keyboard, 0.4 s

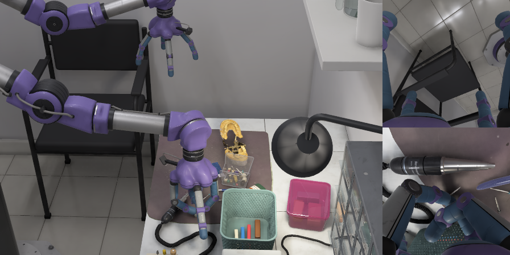R -13 1175 1250, 0 98 -22, 99 3 16, 0, tips 0 -3 163, -26 0 113, 0 9 165, -146 0 157. L -113 1056 1984, 0 100 0, 16 0 -99, 195, tips 0 110 179, 110 0 179, 0 -110 179, -110 0 179. Camera 1186, -1 57 82, 100 2 0

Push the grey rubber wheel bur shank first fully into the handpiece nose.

R> a1 r13 w4
